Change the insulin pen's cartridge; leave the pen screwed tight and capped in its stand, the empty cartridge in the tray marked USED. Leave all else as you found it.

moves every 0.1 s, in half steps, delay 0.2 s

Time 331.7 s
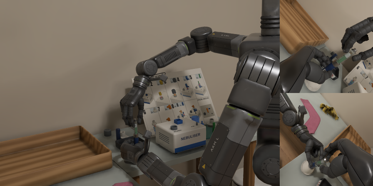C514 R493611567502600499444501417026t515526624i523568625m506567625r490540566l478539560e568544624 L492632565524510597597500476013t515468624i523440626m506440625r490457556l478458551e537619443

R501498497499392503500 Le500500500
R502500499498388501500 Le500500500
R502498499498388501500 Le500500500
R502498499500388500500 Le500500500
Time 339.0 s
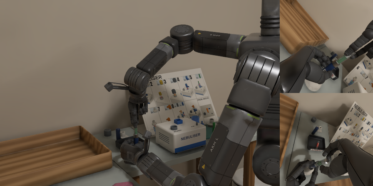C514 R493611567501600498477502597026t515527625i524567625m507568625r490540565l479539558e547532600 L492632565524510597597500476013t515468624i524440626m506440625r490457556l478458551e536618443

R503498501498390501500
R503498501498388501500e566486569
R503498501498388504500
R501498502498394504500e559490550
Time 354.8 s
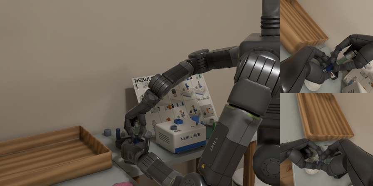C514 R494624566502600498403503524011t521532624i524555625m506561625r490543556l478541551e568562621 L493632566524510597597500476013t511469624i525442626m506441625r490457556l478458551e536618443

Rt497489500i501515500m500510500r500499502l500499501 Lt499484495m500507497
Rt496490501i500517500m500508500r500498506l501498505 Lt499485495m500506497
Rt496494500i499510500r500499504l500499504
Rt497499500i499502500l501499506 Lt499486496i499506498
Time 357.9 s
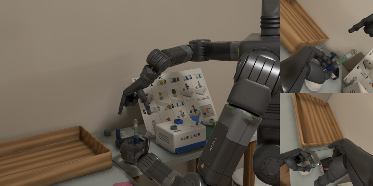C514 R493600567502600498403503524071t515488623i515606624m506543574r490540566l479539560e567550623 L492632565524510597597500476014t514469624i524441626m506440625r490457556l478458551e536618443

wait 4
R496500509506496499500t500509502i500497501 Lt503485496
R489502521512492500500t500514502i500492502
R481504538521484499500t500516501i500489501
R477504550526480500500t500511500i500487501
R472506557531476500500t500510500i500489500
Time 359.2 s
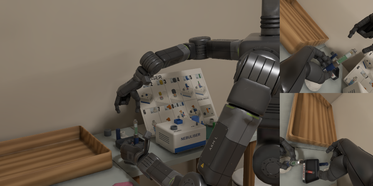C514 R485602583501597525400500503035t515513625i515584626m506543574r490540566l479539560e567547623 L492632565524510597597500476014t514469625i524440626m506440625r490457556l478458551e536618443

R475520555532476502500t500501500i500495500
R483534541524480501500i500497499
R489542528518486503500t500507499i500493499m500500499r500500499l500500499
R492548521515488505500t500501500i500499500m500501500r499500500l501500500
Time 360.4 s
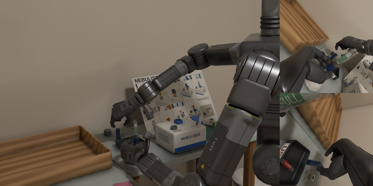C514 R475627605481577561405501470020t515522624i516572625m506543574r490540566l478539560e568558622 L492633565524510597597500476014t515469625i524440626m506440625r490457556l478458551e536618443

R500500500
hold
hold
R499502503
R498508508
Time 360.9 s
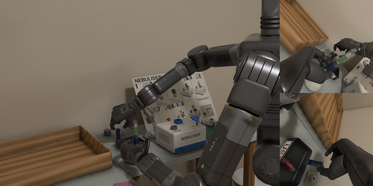C514 R474629606481576562405501469021t515522624i516572625m506543574r490540566l478539560e568559622 L492633565524510597597500476014t515469625i524440626m506440625r490457556l478458551e536618443

R497518514
R495524519t500502500i500499500
R493528523r500500499l500500499
R492528526t500507499i500494499m500500498r500501498l500500498
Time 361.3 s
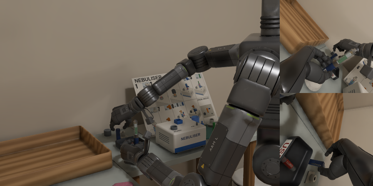C514 R474631607481576562405501469021t515522624i516572625m506543574r490540566l478539560e568560622 L492633565524510597597500476014t515469625i524440626m506440625r490457556l478458551e536618443

R495524519t499500500i499500500m500501500r500501500l501500500
R497514511t500504499i500496499m500500499r500500499l501500500
R499504503t500498501i500501501m500500501r500500501l500500501
Rt500502500i500498500
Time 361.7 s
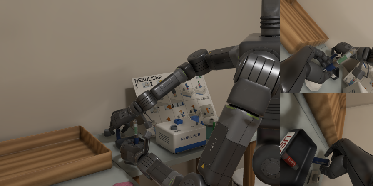C514 R472637612481576562405501469015t515526624i515569625m506543573r490541565l479539559e568563621 L492633565524510597597500476014t515469625i524440626m506440625r490457556l478458551e536618443

Rt501507499i501493499m500500498r500500498l500501498
Rt500504500i500497500m500500501r500499500l501500500
Rt499503501i499498501r500500501
Rt499501501i499498501l500500501
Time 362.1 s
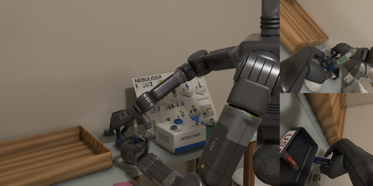C514 R472638613481576562405501469012t515528624i516567625m506543573r490541565l478539559e568564621 L492633565524510597597500476014t515469625i524440626m506440625r490457556l478458551e536618443

Rt500503500i500496500
Rt500505500i500494500
Rt500503499i500497499
Rt501508498i501492498m500500498r500500498l500500499
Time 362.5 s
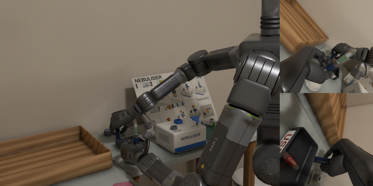C514 R472638613481576562405501469007t515531625i515564626m506543575r490540566l479539559e568564621 L492633565524510597597500476014t515469625i524440626m506440625r490457556l478458551e536618443

Rt501513496i502487496m500500497r500500497l501500497
Rt501515495i502486495m500500497r500500497
Rt501516495i502485495m500500497r500500497l501500497
Rm500500497r500500497
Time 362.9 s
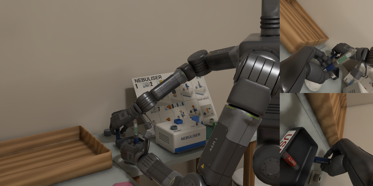C514 R472638613481576562405501469005t515532624i515562626m506543572r490540564l479539558e568564621 L492633565524510597597500476014t515469625i524440626m506440625r490457556l478458551e536618443

Rt502515495m500500497r500500497l500500498
Rm500500497r500500497l500500498
hold
R502494499m500500497r500501497l500501498
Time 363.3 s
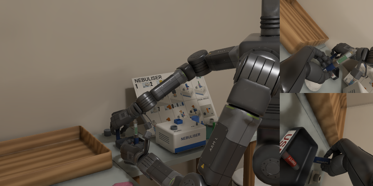C514 R472638613481576562405501469005t515533624i515562625m506544569r490540561l479539555e568564621 L492633565524510597597500476014t515469625i524440626m506440625r490457556l478458551e536618443

R502488499
R502478499m500500497l500501498
R502466499r499501499e501478506
R500464500e501474506
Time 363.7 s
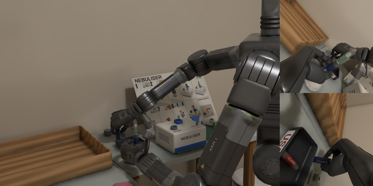C514 R472637613481576562405501469005t515533624i515562625m507544566r491541558l479540553e568564621 L492633565524510597597500476014t515469625i524440626m506440625r490457556l478458551e536618443

R500470500m500501498r499501499l500501499
R502484499
R502490499
hold
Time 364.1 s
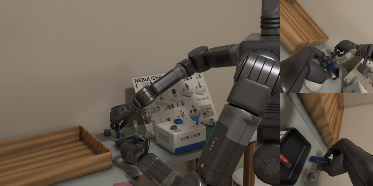C514 R472631613481576561405501469005t515533624i515562625m507544564r490542557l478541551e568560622 L492633565524510597597500476014t515469625i524440626m506440625r490457556l478458551e536618443

hold
hold
R504486495501498502500
R505470490499496503500
R510444482498494501500
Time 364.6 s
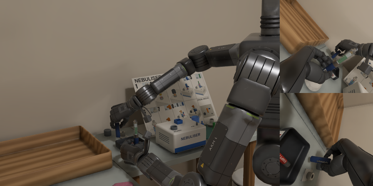C514 R472630613481576562405501469005t515533624i515562625m507545562r490542556l478542551e569559623 L492633565524510597597500476014t515469625i524440626m506440625r490457556l478458551e536618443

R513424475500490500500
R515410472500488500500e515444517
R518408468500488500500e519442516
R518406468498488501500e521444515
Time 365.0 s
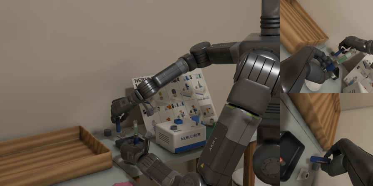C514 R474621610477576560406500465005t515533624i515562625m507545562r490542556l478542551e571554625 L492633565524510597597500476014t515469625i524440626m506440625r490457556l478458551e536618443

R518408465498486501500e522450512
R524422455500486500500e517458508
R530432439500486500500e513464506
R538458425500486500500e506478501
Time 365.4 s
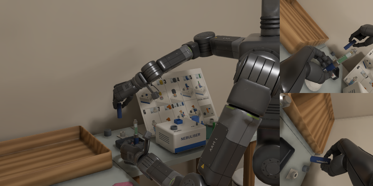C514 R477600602470577557411499455005t515533624i515562625m507545562r490542556l478542551e576541629 L492633565524510597597500476014t515469625i524440626m506440625r490457556l478458551e536618443

R543474417498486501500e499488498
R544486412498486501500e491492494
R543488410498486501500 Lt503486496i498509497
R539490415500488500500
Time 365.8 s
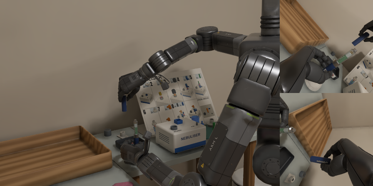C514 R485592587464577553416498446005t515533624i515562625m507545562r490542556l478542551e576537628 L492633565524510597597500476014t515469625i524440626m506440625r490457556l478458551e536618443

R537494423500490500500
R530502439500492500500
R521508459
R511510477500498500500
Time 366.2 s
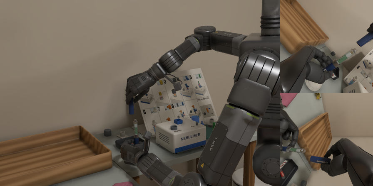C514 R492591572460576550420498440005t515533624i515562625m507545562r490542556l478542551e573537626 L492633565524510597597500476014t515469625i524440626m506440625r490457556l478458551e536618443

R506508487
hold
hold
hold
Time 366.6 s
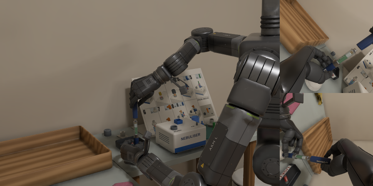C514 R494593566459576550421497438005t515533624i515562625m507545562r490542556l478542551e570539625 L492633565524510597597500476014t515469625i524440626m506440625r490457556l478458551e536618443

R500500500
R500504500
R500512500
R500520500
R500530500e496514498
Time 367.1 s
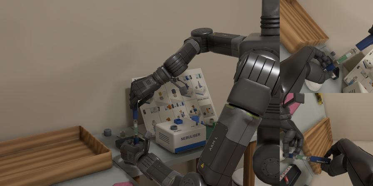C514 R494594566459576550421498438005t515533624i515562625m507545562r490542556l478542551e570540625 L492633565524510597597500476014t515469625i524440626m506440625r490457556l478458551e536618443

R502540499 Le502502499
R501544497 Lt501485496
R502548499
R502538499
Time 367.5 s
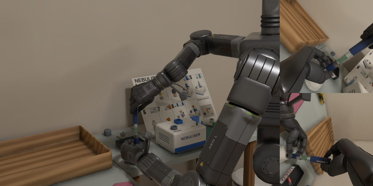C514 R494600566459576550421498439005t515533624i515562625m507545562r490542556l478542551e569542624 L492633565524510597597500476014t515469625i524440626m506440625r490457556l478458551e535617443

R502532499
R502518499
R502510499t501511497i502489497r500501500
Rt500504499i500496499e495494496
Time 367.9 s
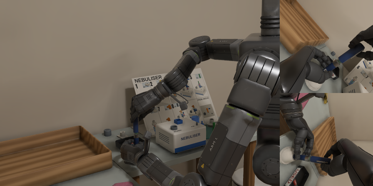C514 R494608566459576550421498438005t515533624i515562625m507545562r490542556l478542551e569549624 L493633565524510597597500476014t515469625i524440626m506440625r490457556l478458551e536618443

Rt500499500i500501500r500499500
Rt500499500i500501500r500499500
Rt501498500i500501500
Rt501498500i500502500
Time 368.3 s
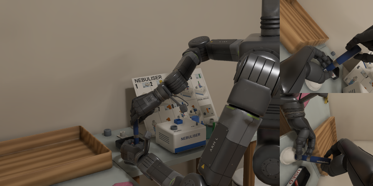C514 R494610566459576550421498439007t514532624i515564626m507545562r490542556l478542551e568549624 L493633565524510597597500476014t515469625i524440626m506440625r490457556l478458551e536619443

Rt501494500i500505500m500500502r500500501l500499501
Rt500494500r500498503
Rt500495500m500498507r500499506l500499504
Rm500498508
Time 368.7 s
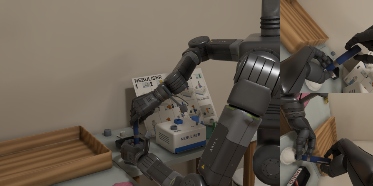C514 R494610566459576550421498439014t515527624i515568626m507545563r490541557l478541551e568549624 L493633565524510597597500476014t515469625i524440626m506440625r490457556l478458551e536619443

Rm500499507r500500503l501499506
Rm500500502r500500502
R502496499m500500502r500500502l501499504
R502490499m500501502r500500502
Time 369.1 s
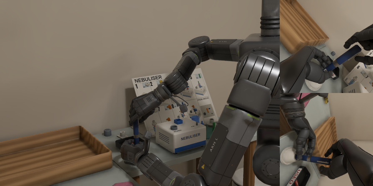C514 R494610566459576550421498439017t515524624i515570626m507542571r490540562l478540556e568549624 L493633565524510597597500476014t515469625i524440626m506440625r490457556l478458551e536619443

R500482500r500500502
R500470500r500500502
R502464499
R502466499
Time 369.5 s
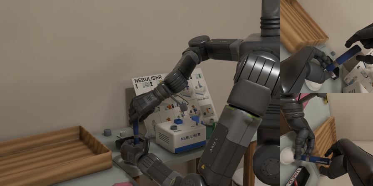C514 R494608566459576550421497438017t515524624i515570626m507543573r490540565l479539559e568548624 L493633565524510597597500476014t515469625i524440626m506440625r490457556l478458551e536619443

R500474500t500503500i500495500
R499484503498500497500t500505500i500493500 L502500499t500485495
R501492502493500493500t500505500i500493500
R501496502492500491500t500505500i501493500
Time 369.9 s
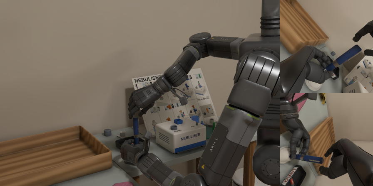C514 R494602566459576550421497438016t515525624i515569626m507543574r490540566l479539560e569544624 L493633565524510597597500476014t515469625i524440626m506440625r490457556l478458551e536619443

R499494503490500492500t500504500i501493500
R498494501490500492500t500504500i501493500
R500494500490500492500t500504500i501493500
R501494502492500491500t500505500i501493499
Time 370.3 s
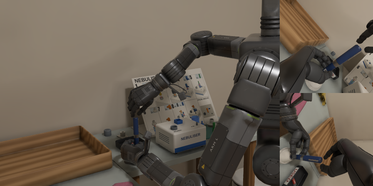C514 R494601567463581546421499439005t515531624i516559626m507543574r490540566l479539560e570542625 L493633565524510597597500476014t515469624i524440626m506440625r490457556l478458551e536619443

R499494503492500491500t499505500
R501496502494500494500t500505500
Rt500505500
Rt500505500
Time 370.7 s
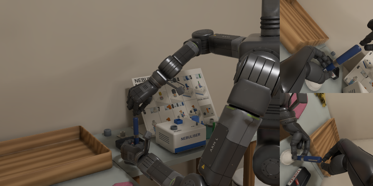C514 R494601567469586540421500439000t515537625i517551625m507543574r490540566l479539560e572541626 L493633565524510597597500476014t515469624i524440626m506440625r490457556l478458551e536619443

Rt500504499i500497499
Rt500505498i500494498m500500498r500500498l500500498
R499502498i501494498m500500497r500500497l500500497
R499508498m500500497r500500497
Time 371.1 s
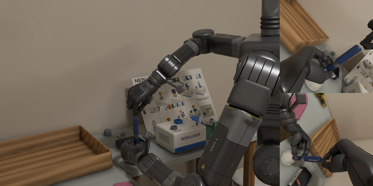C514 R494601567469587539421500438000t515540625i517551625m507544573r490540566l479539559e572541626 L493633565524510597597500476014t515469624i524440626m506440625r490457556l478458551e536619443

R501512497m500500497r500500497l501501498
R502514499r500501498
R502514499m500500498r500501498l500501498
R503518501i501497499
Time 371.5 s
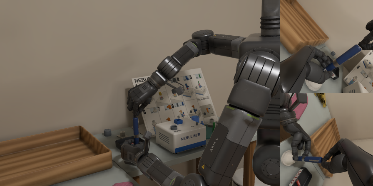C514 R494602567468586539421499438000t515539625i517550625m507544569r490540562l479540556e571542626 L493633565524510597597500476014t515469624i524440626m506440625r490457556l478458551e536619443

R503522501t501505498
R504526502
R504528502t501505498
R503530505
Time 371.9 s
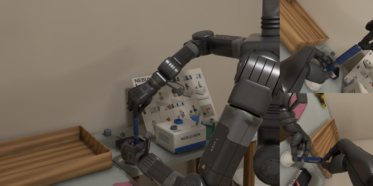C514 R494602566467586539421498438000t515538624i517549625m507544568r490541561l478540555e571542626 L493633565524510597597500476014t515469624i524440626m506440625r490457556l478458551e536619443

R503530505i501499499
Rt500505499
R505526504t500505498
R505518504e500500500
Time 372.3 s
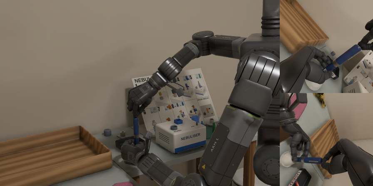C514 R494602566467586539421498438000t515538624i517549624m507544568r490541561l478540555e571543626 L493633565524510597597500476014t515469624i524440626m506440626r490457556l478458551e536619443

R503506505e499490498
R502494503t500504499i500499500
R501488502
hold
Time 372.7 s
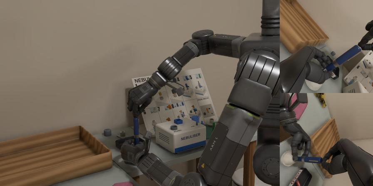C514 R494602567468586539421499438000t515539624i518550625m507544568r490541561l478540555e571542626 L493633565524510597597500476014t515469624i524440626m506440626r490457556l478458551e536618443

Ri501497499
hold
Rt501503499 Lt499486496
R502496499 Lt499489497i498507498m500505498
R502490499 Lt500496499i499502499m500502499
R503482498t500502499i500498499 L502498499t500501500i500499500m500499500
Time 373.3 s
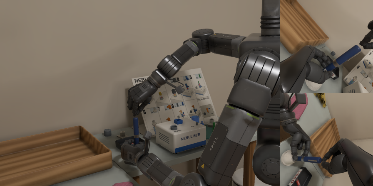C514 R494601567469587539421500438000t515539624i518551625m507544568r490541561l478540555e571540626 L493633565524510597597500476014t515469624i524440626m506440625r490457556l478458551e536618443

R508466490t500496500i499505501m500500501r500500501l501500501 Lt500501500m500499500
R513450483t500484501i498518502m500500504r500500502l500500502 L502496499t500502500i500498500m500498500
R521436473t500477501i498526501m499500506r500501504 Lt500502500i500498500m500498500
R525430468t500481500l500500502e500452493 Lt500505500i500493500m500494500r500501501l500501501
